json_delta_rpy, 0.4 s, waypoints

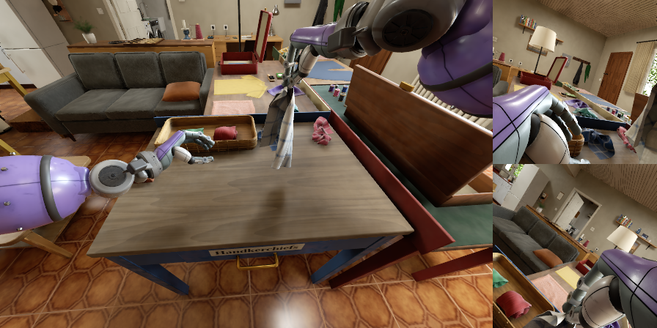R 571 -139 1133, 40 15 -90, 85 30 43, 0, tips 13 42 124, 22 48 125, 4 51 125, -12 47 122. L 544 68 963, 19 -85 -49, -94 0 -35, 33, tips 15 -23 124, 21 -71 125, 4 -71 125, -12 -71 121. Base. Head -5 45. Camera 182 -7 1265, 70 -6 -71, -9 -100 0

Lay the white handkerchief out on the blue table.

{"right": {"position": {"x": 0.0, "y": -0.1, "z": 0.0}, "thumb": {"thumb_x": 4.4, "thumb_y": 18.8, "thumb_z": -7.8}, "index": {"index_x": -2.2, "index_y": -9.9, "index_z": -4.3}, "middle": {"middle_x": 0.7, "middle_y": -5.0, "middle_z": -2.4}, "ring": {"ring_x": -0.9, "ring_y": 0.8, "ring_z": -0.2}}, "left": {"position": {"x": -9.0, "y": -36.5, "z": 2.4}, "rotation": {"roll": -20.8, "pitch": 11.5, "yaw": 9.2}, "thumb": {"thumb_x": 0.1, "thumb_y": 0.1, "thumb_z": 0.0}, "index": {"index_x": 0.0, "index_y": -0.3, "index_z": 0.0}, "middle": {"middle_x": -0.1, "middle_y": 0.4, "middle_z": -0.4}, "ring": {"ring_x": 0.0, "ring_y": -0.5, "ring_z": 0.0}}, "base": {"forward": 0.3, "left": 0.0, "turn_left": 0.0}, "head": {"pan": 0.0, "tilt": 0.2}}
